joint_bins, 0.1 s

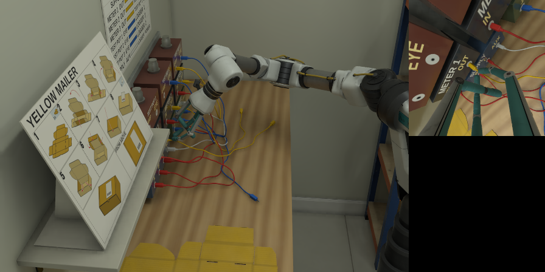R joints 68 65 -38 104 -127 92 46, 665 -421 176, 57 -24 -79, -73 30 -62, 37, tips 0 53 154, 10 5 200, -9 6 200. Torso joints 260. Base. Camera 891 946 1038, -20 -82 -53, -97 25 -3

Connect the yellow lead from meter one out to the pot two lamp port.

125 135 130 142 133 132 137 54 128 128 128 128 128 128 128 128 128 128 128 128 128
